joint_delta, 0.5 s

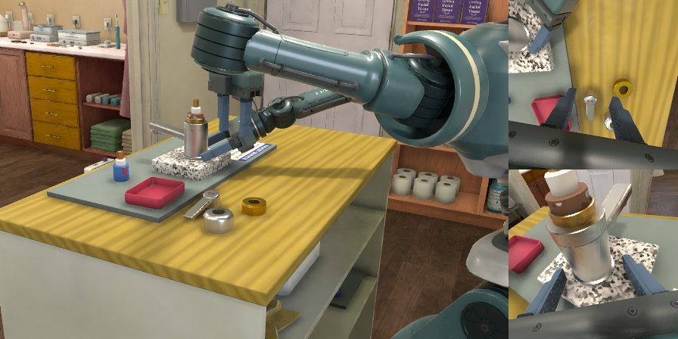R joints 83 -18 -118 38 -16 10 -61, 601 266 57, 40 80 -43, 89 -45 0, 81. L joints 117 61 -111 106 -77 89 143, 433 301 154, 0 0 -100, -99 -17 0, 48. Torso joints 336. Base. Camera -461 952 442, 74 -59 -32, -61 -79 3

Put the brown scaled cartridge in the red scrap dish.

R492489485480499514505500 L502309519172563562458497 B500500500
